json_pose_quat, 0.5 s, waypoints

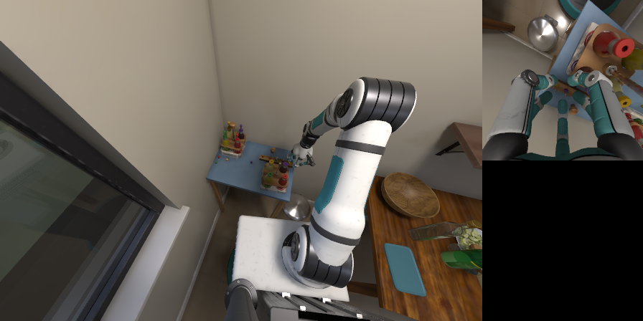R 553 -72 168, -1 1 -100, 58 82 0, 38, tips 0 -27 147, 26 -8 146, 16 22 146, -16 22 146, -26 -8 147. Base. Camera 13 193 945, 55 6 -83, 10 -99 0
{"arm": {"position": [0.553, -0.072, 0.168], "rotation": [0.007, -0.302, -0.953, -0.002], "gripper": 0.038, "thumb": [0.000, -0.027, 0.147], "index": [0.026, -0.008, 0.146], "middle": [0.016, 0.022, 0.146], "ring": [-0.016, 0.022, 0.146], "little": [-0.026, -0.008, 0.147]}, "base": [0.000, 0.000, 0.000]}

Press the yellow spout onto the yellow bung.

{"arm": {"position": [0.631, -0.071, 0.084], "rotation": [0.003, -0.157, -0.988, -0.002], "index": [0.025, -0.008, 0.146]}}
